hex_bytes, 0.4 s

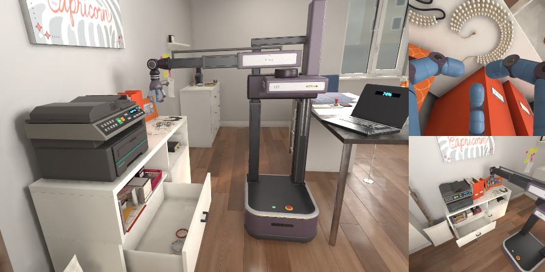R -325 275 1583, 0 100 0, 16 0 -99, 25, tips 0 -24 133, 17 9 133, -17 9 133. Camera 920, -1 31 95, 100 4 0

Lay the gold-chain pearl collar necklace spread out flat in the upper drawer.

7EE7F88007FE80E81AD6F8008168018097FD7FD7F77FD7FD
